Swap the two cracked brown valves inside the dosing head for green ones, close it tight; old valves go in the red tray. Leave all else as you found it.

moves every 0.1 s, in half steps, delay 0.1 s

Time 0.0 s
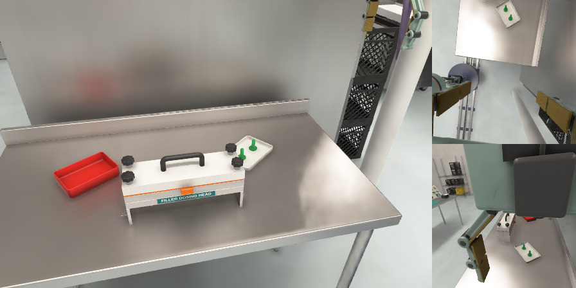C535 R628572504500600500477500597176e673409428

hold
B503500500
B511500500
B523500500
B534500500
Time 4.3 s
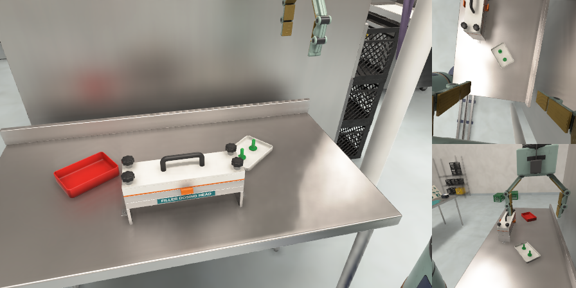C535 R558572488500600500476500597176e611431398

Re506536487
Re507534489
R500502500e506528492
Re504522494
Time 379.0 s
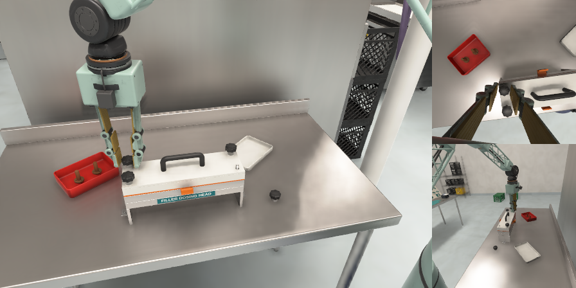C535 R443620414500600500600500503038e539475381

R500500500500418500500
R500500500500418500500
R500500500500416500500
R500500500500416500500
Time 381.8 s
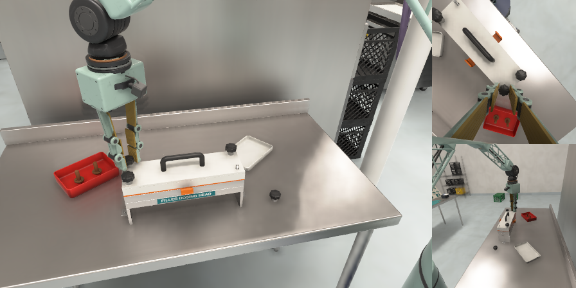C535 R443620414500600500436500423031e539475381

R500500500500582500500
R500500500500582500500
R500500500500582500500
R500500500500582500500
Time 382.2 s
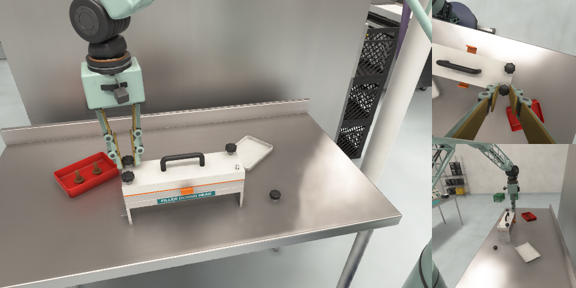C535 R443620414500600500403500474030e539475381

R500500500500580500500
R500500500500580500500
R500500500500580500500
R500500500500582500500
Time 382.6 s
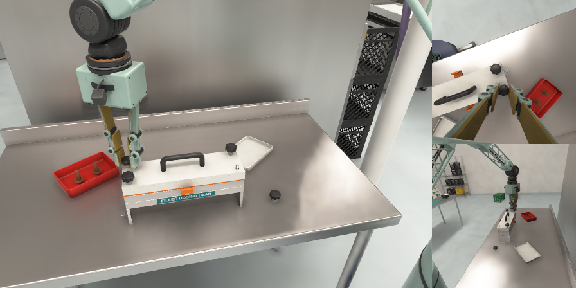C535 R443620414500600500406500533030e539475381

R500500500500580500500
R500500500500580500500
R500500500500582500500
R500500500500582500500
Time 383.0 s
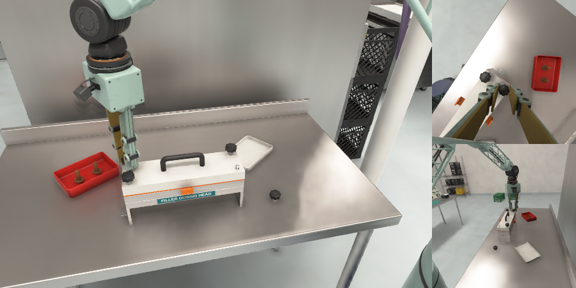C535 R443620414500600500441500581030e539475381

R500500500500580500500
R500500500500580500500
R500500500500580500500
R500500500500582500500
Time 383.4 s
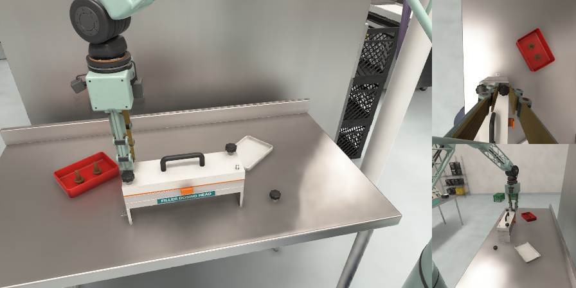C535 R443620414500600500497500600030e539475381

R500500500500582500500
R500500500500582500500
R500500500500580500500
R500500500500580500500
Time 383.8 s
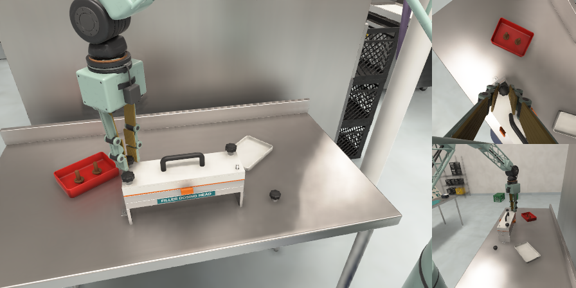C535 R443620414500600500555500584030e539475381

R500500500500580500500
R500500500500580500500
R500500500500580500500
R500500500500582500500
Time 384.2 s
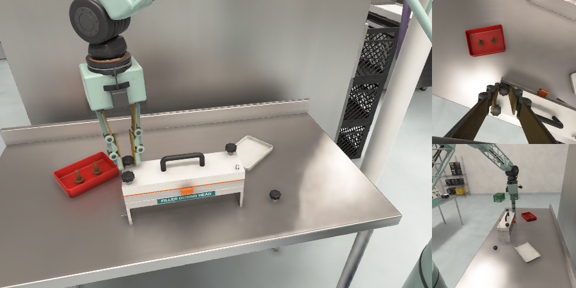C535 R443620414500600500592500538030e539475381

R500500500500582500500
R500500500500580500500
R500500500500580500500
R500500500500580500500
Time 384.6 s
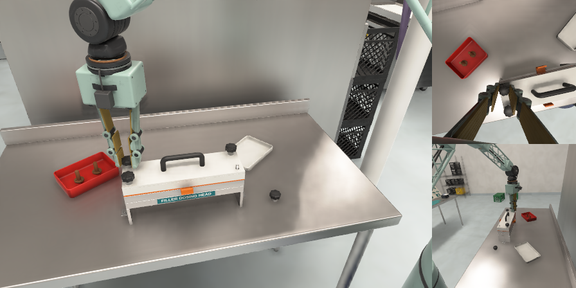C535 R443620414500600500598500479030e539475381

R500500500500582500500
R500500500500582500500
R500500500500582500500
R500500500500584500500
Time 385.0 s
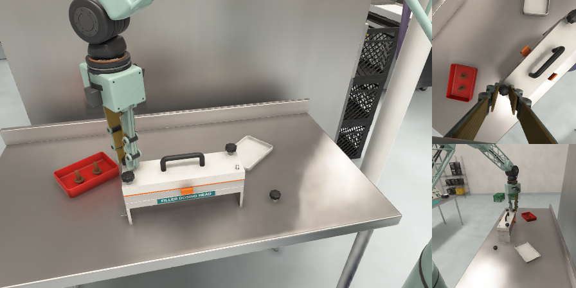C535 R443620414500600500569500428030e538475381

R500500500500578500500
R500500500500552500500
R500500500500522500500
hold
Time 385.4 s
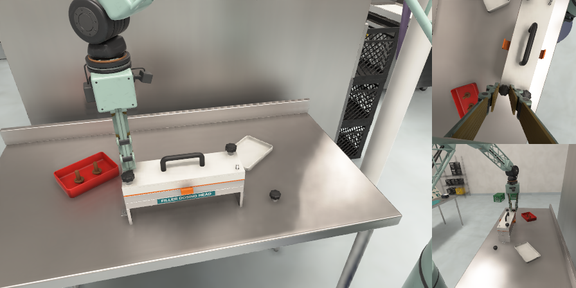C535 R443620414500600500532500405030e538475381

hold
R500500500500502500515
hold
hold
hold
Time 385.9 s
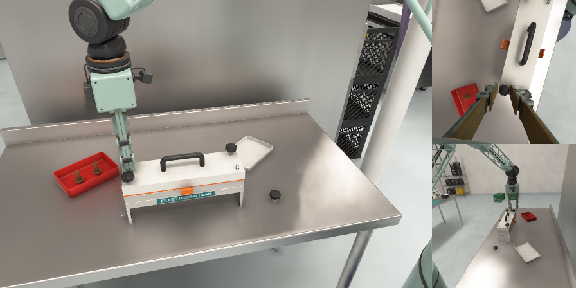C535 R443620414500600500532500405044e538475381

R500496500
R500480500500498500500
R502460499500492500500
R509448501501470502500
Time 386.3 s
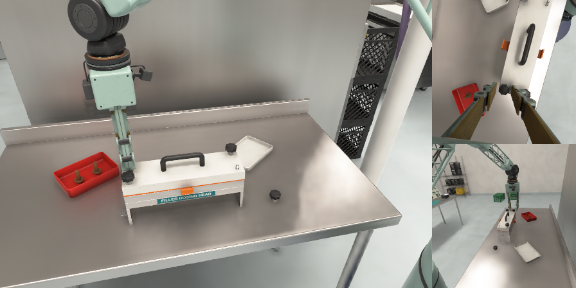C535 R443617414500600500532500405045e539475381

R522448501500446500500
R549454503500430500500
R575460503499426498500
R596468504499424498500
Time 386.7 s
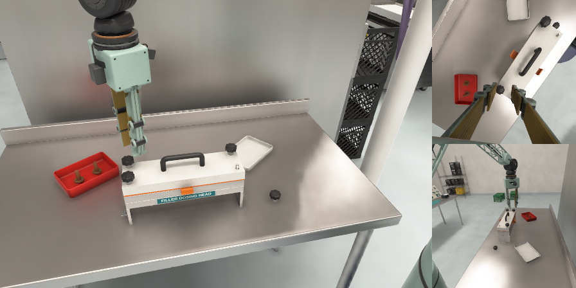C535 R450607414499600500567501426045e547468379

R603480506499422498500
R608490506499424498500
R607496505499424496500
R605502505501426496500
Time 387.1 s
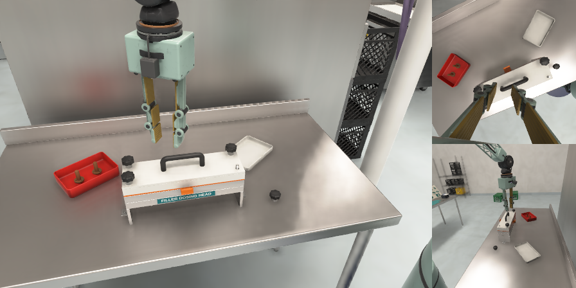C535 R472603415498600500597502475045e564456377

R603506506501426496500
R602510504501426496500
R601516506501428496500
R601522505501428496500
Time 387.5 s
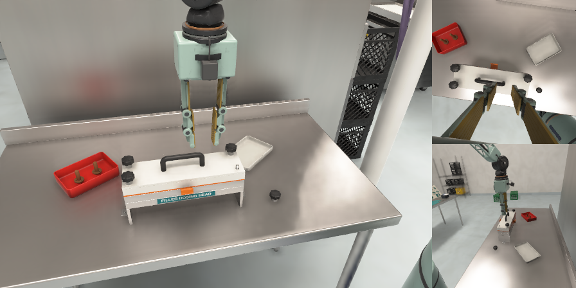C535 R494605416498600500596502529045e578449376

R599526505501426496500
R597530506501426496500
R595536506501428496500
R592542505503428495500
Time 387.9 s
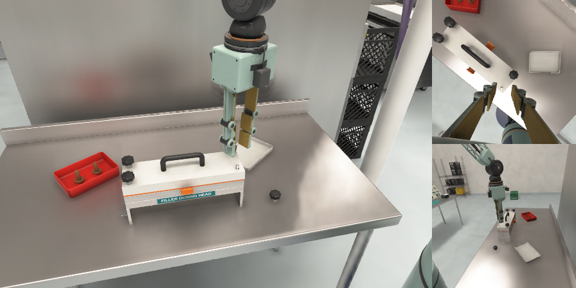C535 R514611417498600500567502575045e589445375

R590550504503426495500
R579560503501428496500
R571570504501428496500
R560578503501428497500
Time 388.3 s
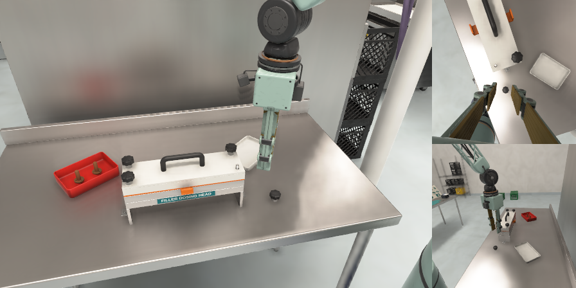C535 R532622418499600499519501598045e594444378

R545584502501428497500
R526576502501440497500
R510560499501466497500
R504536499501486497500
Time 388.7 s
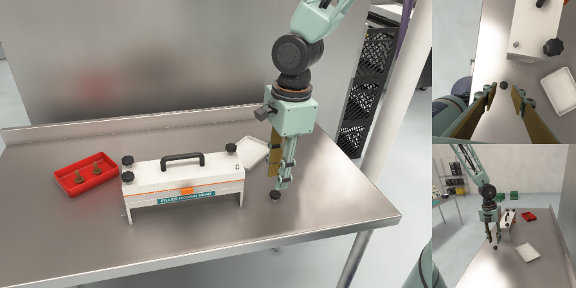C535 R541639418499600499472501596045e586448387

R502516499
R500502500502500499500
hold
hold
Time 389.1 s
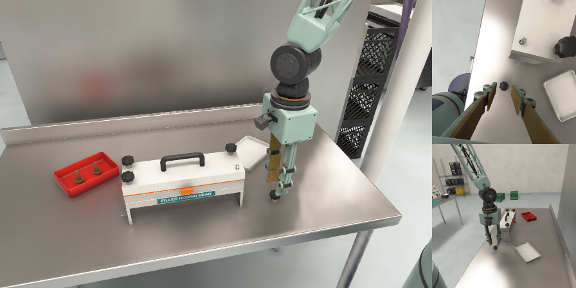C535 R541642418500600500469500595045e582451389

hold
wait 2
R500514500
R500530500
R501540502
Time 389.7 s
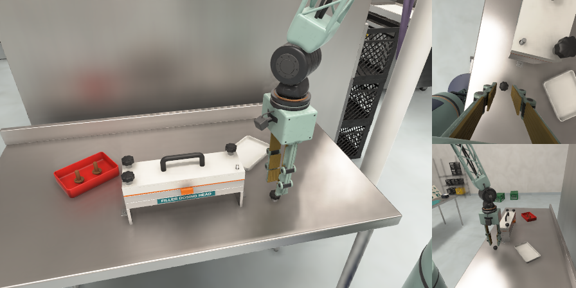C535 R541643418500600500469500595045e581451390

R500538500
R500532500
R500524500
hold
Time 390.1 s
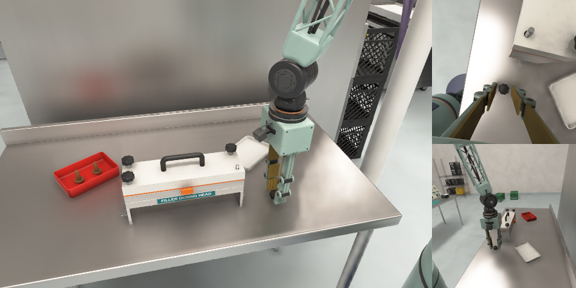C535 R541651418500600500469500595045e574456394

R500502500
hold
R500500500500500500460
R500500500500500500460
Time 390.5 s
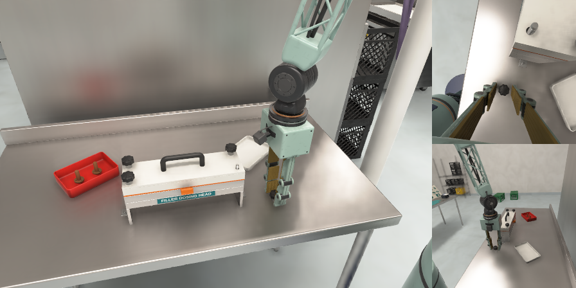C535 R541652418500600500469500595045e573457395

R500500500500500500460
R500500500500500500468
hold
hold
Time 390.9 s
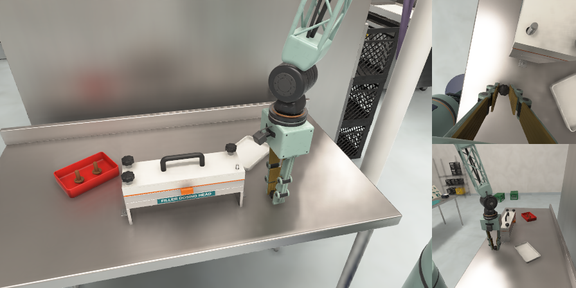C535 R541652418500600500469500595030e573457395

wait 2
R500478500500498500500
R499452498500492500500
R493422498500470500500
R480406498500446500500
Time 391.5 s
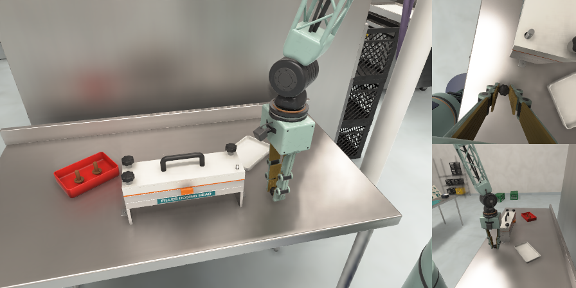C535 R541648418500600500467500594030e577454392

R468400494499430498500
R455402492499420498500
R441412492499418498500
R429420490498416501500
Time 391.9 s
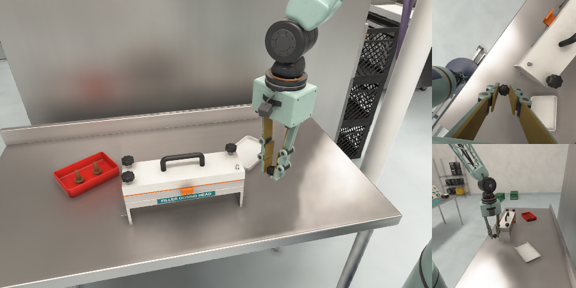C535 R535627417500600501427499568030e590445380

R420436487498418501500
R418454487498420501500
R431482489498424501500
R451506493499434503500
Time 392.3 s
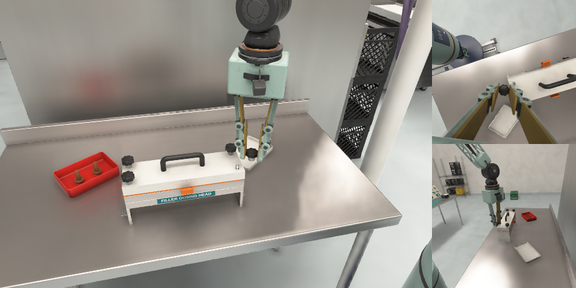C535 R519613414501600501401501515030e591444374

R473520496497460505500
R491520499499484504500
R499514503
R500506500
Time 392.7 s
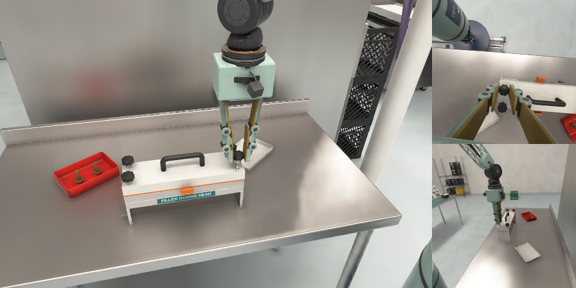C535 R512615413500600500401500483030e585446375

hold
hold
hold
R500506500
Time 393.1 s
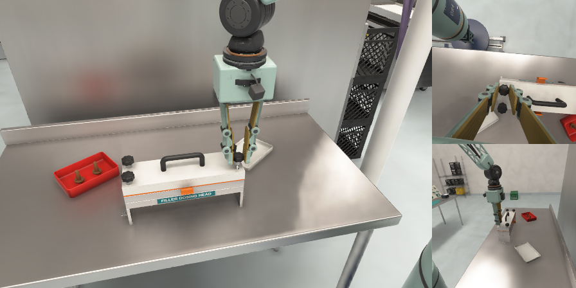C535 R512616413500600500401500483030e585446376

R500514500
R500516500
R500514500
R500506500500500500500
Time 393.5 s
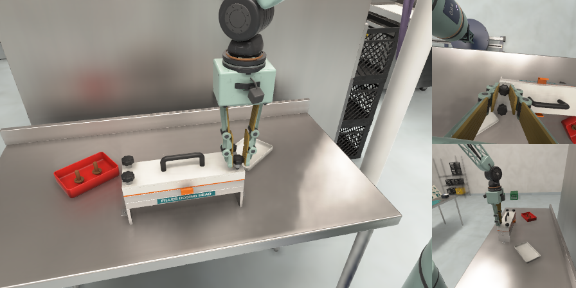C535 R512618413500600500401500483030e584447376

R500504500
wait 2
R500504500500534500500
R500504500500568500500
R500504500500580500500
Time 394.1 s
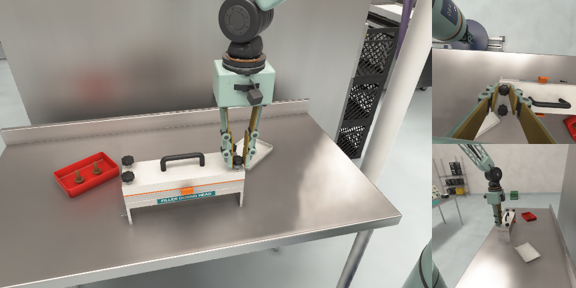C535 R512619413500600500400500492030e583447377

R500504500500582500500
R500504500500582500500
R500504500500582500500
R500504500500582500500
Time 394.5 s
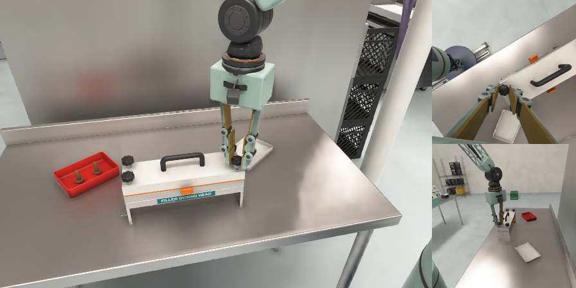C535 R512619413500600500413500549030e583447377

R500502500500584500500
R500504500500582500500
R500504500500582500500
R500504500500582500500
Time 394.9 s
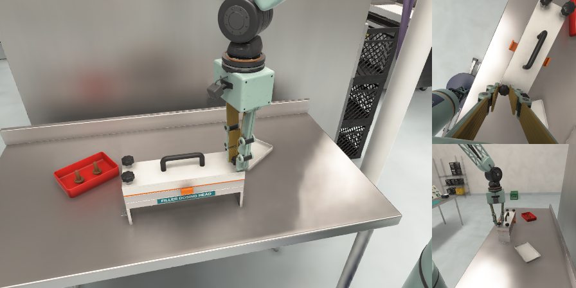C535 R512619413500600500457500590030e583447377

R500504500500582500500
R500504500500582500500
R500504500500584500500
R500504500500584500500
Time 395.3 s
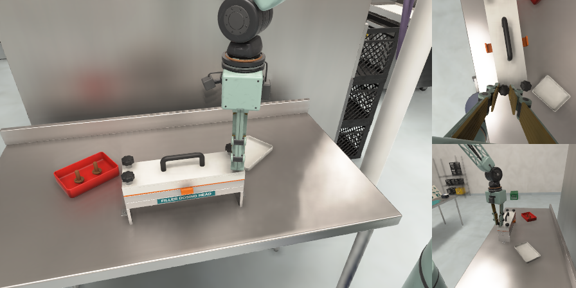C535 R512619413500600500515500599030e583447377

R500504500500582500500
R500504500500582500500
R500502500500584500500
R500504500500584500500
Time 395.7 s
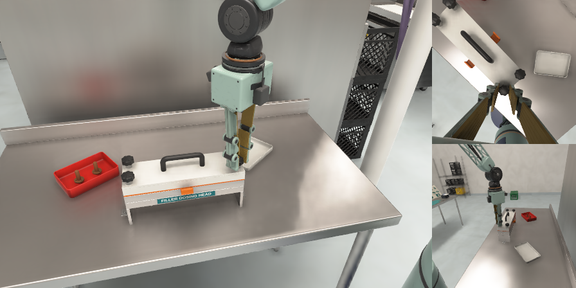C535 R512619413500600500569500572030e583447377

R500504500500582500500
R500504500500582500500
R500504500500582500500
R500504500500582500500
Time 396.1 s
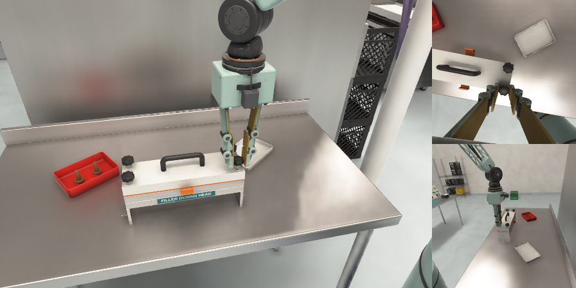C535 R512619413500600500598500520030e583447377

R500504500500584500500
R500504500500582500500
R500504500500582500500
R500504500500582500500
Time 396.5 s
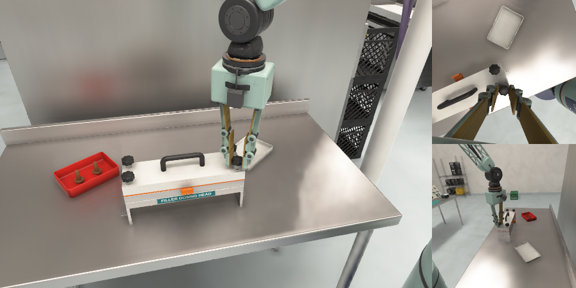C535 R512619413500600500592500460030e583447377

R500502500500582500500
R500502500500582500500
R500504500500584500500
R500504500500584500500
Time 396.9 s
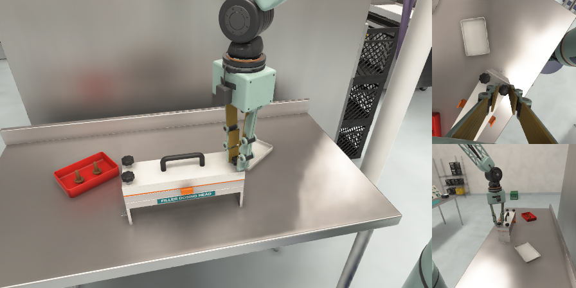C535 R512619413500600500553500415030e583447377

R500504500500582500500
R500504500500582500500
R500502500500578500500
R500502500500550500500
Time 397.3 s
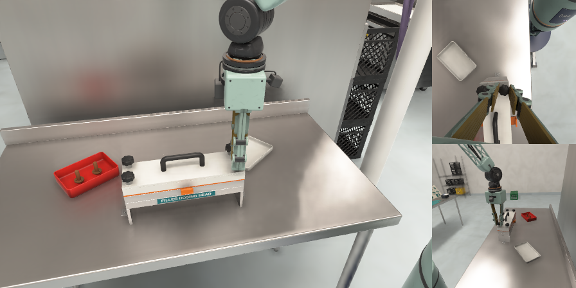C535 R512619413500600500495500400030e583447377

hold
hold
hold
R500502500500468500510
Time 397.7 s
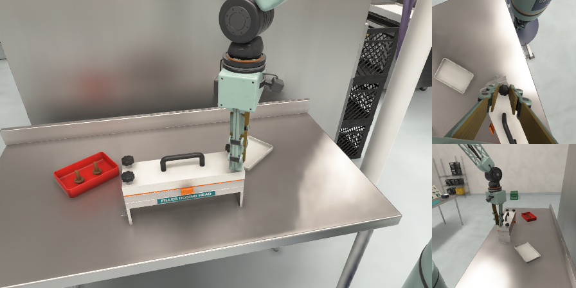C535 R512619413500600500474500404030e583447377

R500502500499436498508
R500502500500420500500
R498500501500420500500
R500498500500422500500
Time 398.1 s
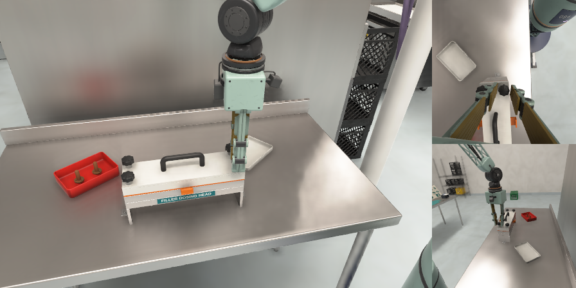C535 R512619413500600500511500401038e583447377

R498500501500420500500
R500500500500420500500
R500500500500422500500
R500500500500422500500
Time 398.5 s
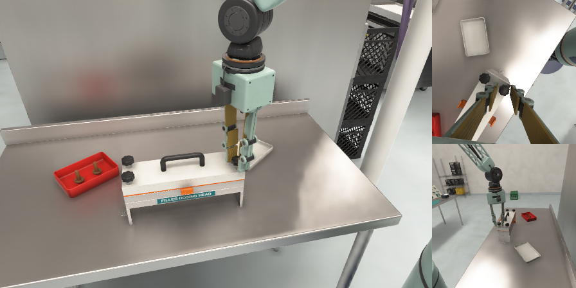C535 R512619414500600500565500424038e583447377

R502500499500422500500
R500500500500422500500
R500500500500422500500
R500500500500422500500
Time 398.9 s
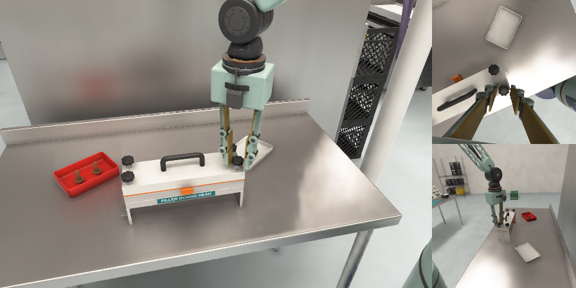C535 R512619413500600500596500472038e583447377

R500500500500422500500
R500500500500422500500
R500500500500420500500
R500500500500420500500
